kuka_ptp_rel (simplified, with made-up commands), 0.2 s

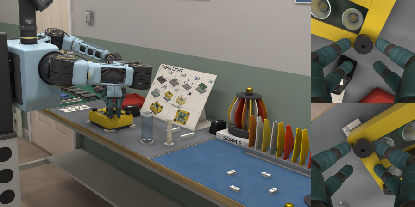R joints 83 24 -90 103 -97 89 -161, 419 -28 78, 0 0 -100, 50 87 -1, 31, tips 18 -24 131, 19 24 131, -19 24 131, -19 -23 131. L joints 102 28 -114 86 -78 73 165, 519 123 77, 0 0 -100, -35 94 0, 31, tips 18 23 131, 19 -24 131, -19 -23 131, -19 23 131. Torso joints 652. Base. Camera -575 -1484 604, 62 74 -26, 77 -64 2

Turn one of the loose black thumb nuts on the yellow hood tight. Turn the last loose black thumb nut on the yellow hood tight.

R: PTP_REL {A1 -0.02, A2 -0.21, A3 -0.04, A4 -0.24, A5 0.08, A6 0.14, A7 -0.22}
R: GRIP(31.1)
L: PTP_REL {A1 0.02, A2 0.00, A3 -0.05, A4 -0.03, A5 0.04, A6 -0.04, A7 -0.04}
L: GRIP(30.3)
